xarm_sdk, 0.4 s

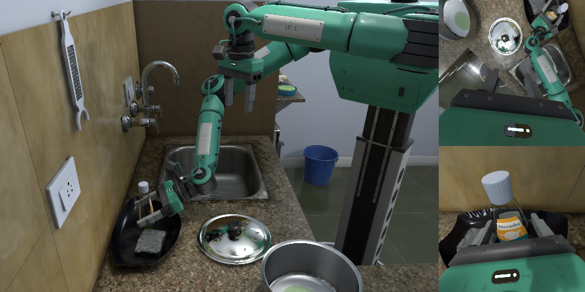R 755 -398 905, 79 -48 -38, -51 -86 0, 84. L 549 -208 1236, 1 0 -100, -7 -100 0, 59. Camera 1190 297 1518, -67 -60 -44, -67 74 1
right.set_servo_cartesian([754.8, -398.3, 905.3, -179.6, -67.9, -31.3])
right.set_gripper_position(649)
left.set_servo_cartesian([548.9, -208.4, 1236.3, 180.0, -0.4, -3.9])
left.set_gripper_position(453)

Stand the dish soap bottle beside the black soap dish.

right.set_servo_cartesian([745.3, -392.5, 903.7, -179.6, -67.8, -31.4])
right.set_gripper_position(707)
left.set_servo_cartesian([549.1, -208.3, 1236.0, 180.0, -0.3, -3.8])
